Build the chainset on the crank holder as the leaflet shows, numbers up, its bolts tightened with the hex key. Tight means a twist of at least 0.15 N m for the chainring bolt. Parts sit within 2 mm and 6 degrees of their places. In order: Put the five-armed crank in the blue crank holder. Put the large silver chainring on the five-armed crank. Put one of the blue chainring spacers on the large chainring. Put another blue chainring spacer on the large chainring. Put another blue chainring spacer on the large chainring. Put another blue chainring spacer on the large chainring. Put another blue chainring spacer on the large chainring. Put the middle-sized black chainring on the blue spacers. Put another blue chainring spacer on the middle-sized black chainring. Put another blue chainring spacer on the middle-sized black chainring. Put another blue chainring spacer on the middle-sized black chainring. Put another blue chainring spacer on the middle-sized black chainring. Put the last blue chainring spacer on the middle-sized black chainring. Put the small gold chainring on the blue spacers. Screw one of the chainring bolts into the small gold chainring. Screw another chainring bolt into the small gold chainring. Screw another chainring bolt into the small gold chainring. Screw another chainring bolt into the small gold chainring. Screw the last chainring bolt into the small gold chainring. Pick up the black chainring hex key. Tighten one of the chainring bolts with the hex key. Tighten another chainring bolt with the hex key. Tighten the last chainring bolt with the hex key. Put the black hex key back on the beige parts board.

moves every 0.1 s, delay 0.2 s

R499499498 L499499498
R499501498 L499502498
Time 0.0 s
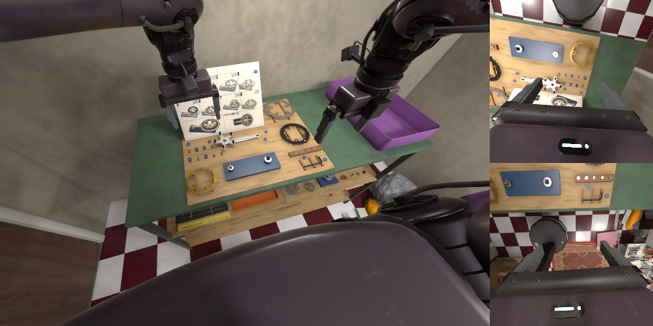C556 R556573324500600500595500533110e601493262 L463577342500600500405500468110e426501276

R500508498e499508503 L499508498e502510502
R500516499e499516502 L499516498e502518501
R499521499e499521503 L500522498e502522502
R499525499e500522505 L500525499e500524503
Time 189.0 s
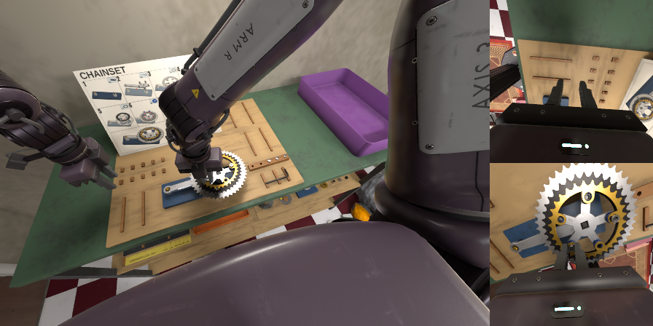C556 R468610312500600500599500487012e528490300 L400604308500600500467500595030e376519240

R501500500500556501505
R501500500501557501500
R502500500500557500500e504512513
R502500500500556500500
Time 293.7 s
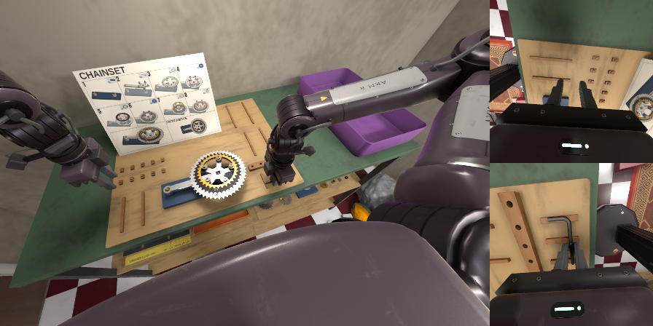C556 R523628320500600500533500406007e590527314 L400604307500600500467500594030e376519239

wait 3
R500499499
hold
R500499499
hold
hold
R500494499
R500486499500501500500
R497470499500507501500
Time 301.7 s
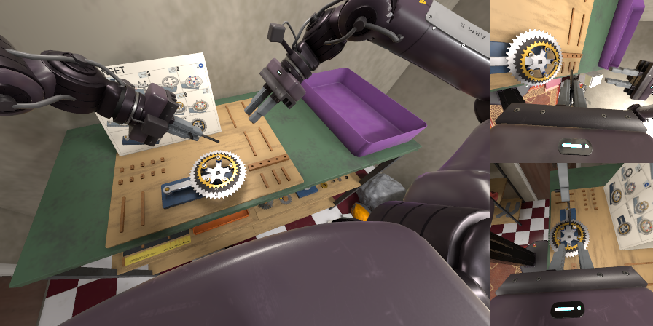C556 R503566335433570477468500595024e605533302 L469570322564573522564433538006e377518243

R516498505 L514502503469458507500
R506499501 L513501502471455508500
L513501502474454509500
L513501502477453510500e546483530
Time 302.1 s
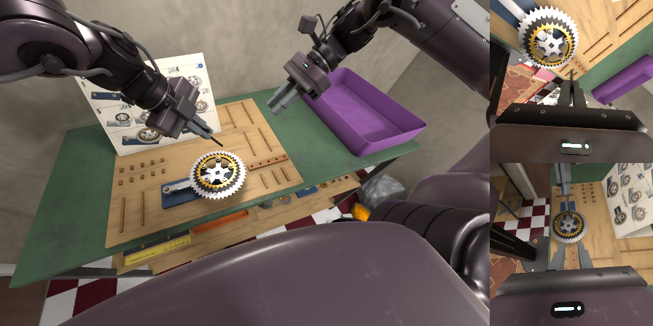C556 R515565339433570477467500595024e608534297 L476571324542590515521475595006e392508259

L513502502479452511500e550483526
L513507502483451512500e555482520
L513516501487451513500e558483515
L511530501491457512500e550494515
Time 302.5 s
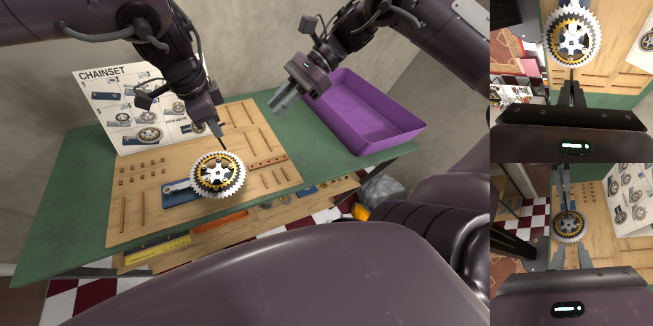C556 R515565339433571477467500594024e608534297 L481572325521598507460502591006e407503268

L508540501494467510500e537509519
L503533500497481506500e520514516
L500520499500492502500e507510509
L499509499
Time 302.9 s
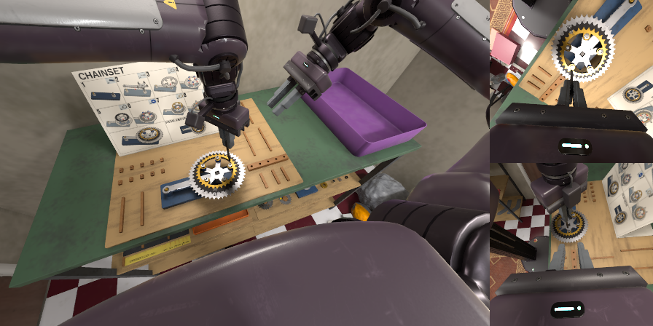C556 R514565339433571477467500594024e607534297 L486588326500600499415500552006e429501277

hold
hold
L500499498
hold
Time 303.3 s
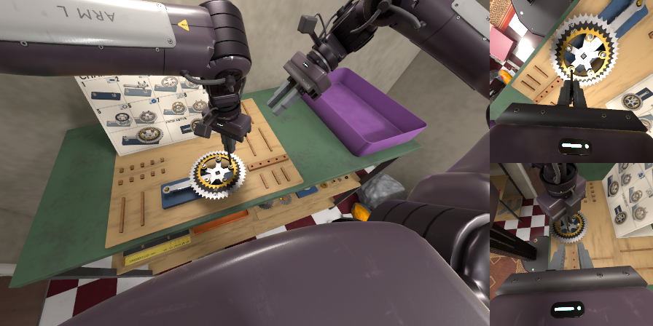C556 R514565339433571477467500594024e608534298 L486590326500600500413500550006e430503278

L499500500
L499501500
L499503500
L499503499500501500500
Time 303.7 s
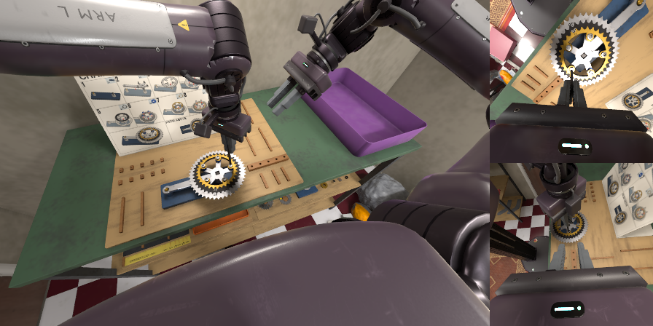C556 R514565339433571477467500594024e608534297 L486590327500600500414500550006e430503278

L500503498
L500504498
hold
hold
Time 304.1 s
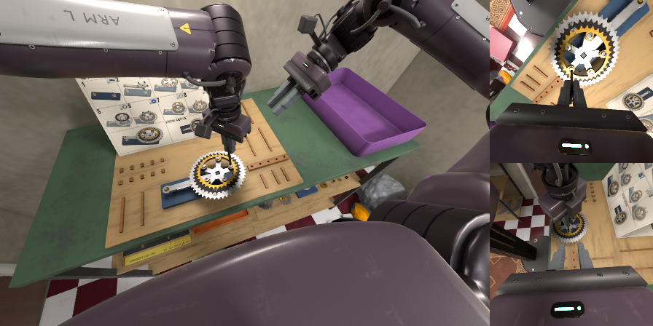C556 R514565339433571477467500594024e608534298 L486591327500600500414500551006e430503278

L499499499
hold
hold
hold
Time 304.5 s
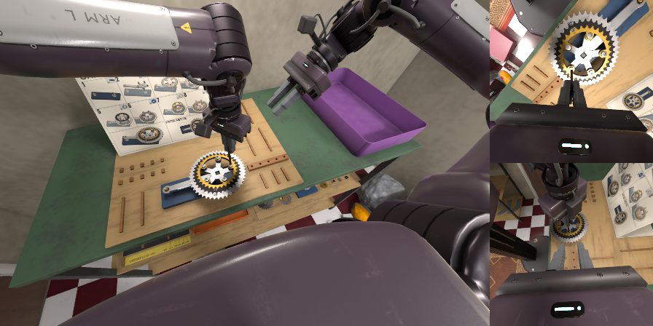C556 R514565339433571477467500594024e608534298 L486591327500600500414500551006e430503278

hold
hold
L499499497
L499497497
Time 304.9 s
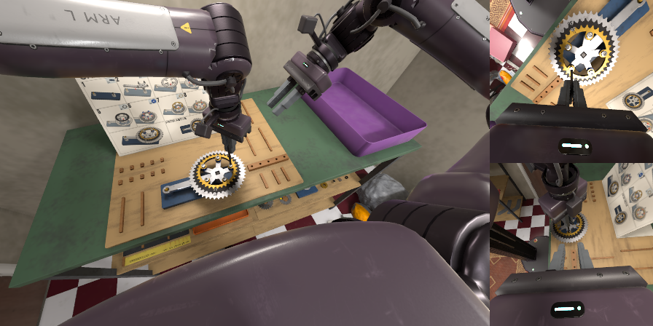C556 R514565339433571477467500594024e608534298 L486591327500600500414500551006e430503278

L499495498
hold
hold
hold
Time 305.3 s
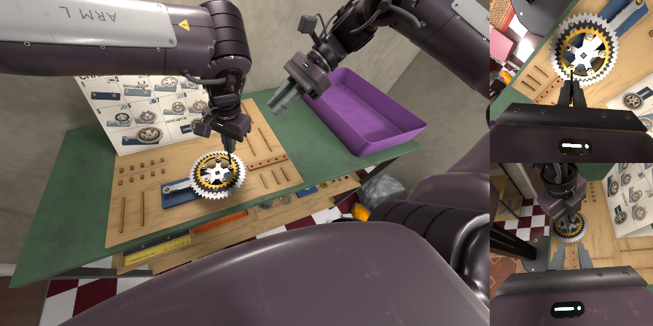C556 R514565339433571477467500594024e608534297 L486590327500600500414500551006e430503278

hold
hold
L499499499
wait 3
L499500498
L499502498
L499503498
L499503498
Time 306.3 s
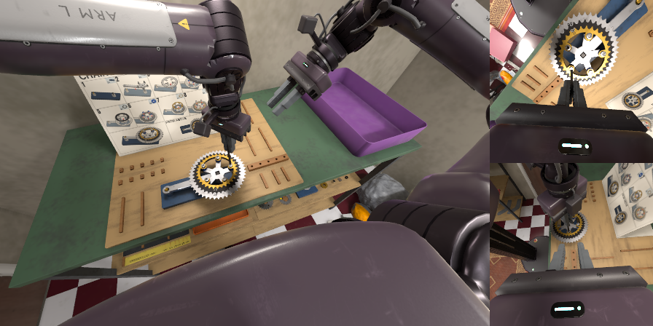C556 R514565339433571477467500594024e608534297 L486590327500600500414500551006e430503278

L499503498
L499503499500499500500
L499503499
L499501499500500500500
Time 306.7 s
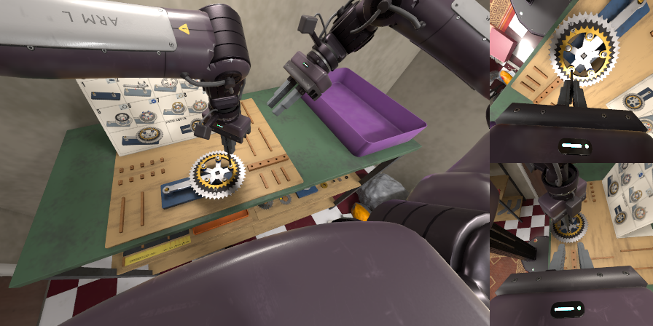C556 R514565339433571477467500594024e608534298 L486592327500600500414500551006e429504279

hold
hold
L499500498500512500500
L500500497500525500500
L501500497500536500500
